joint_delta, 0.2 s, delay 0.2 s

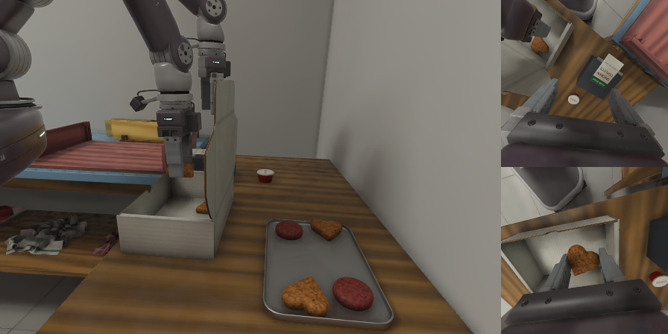R joints -34 28 23 95 -5 33 64, 399 30 101, 4 -3 -100, 44 90 -1, 53. L joints -3 28 8 89 0 55 3, 498 169 211, 0 0 -100, 0 100 0, 94. Torso joints 673. Base. Camera 326 -541 284, 36 88 -30, 93 -36 4

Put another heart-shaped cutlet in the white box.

R497503499496501497500499 L500500500500500500500500 B500500500
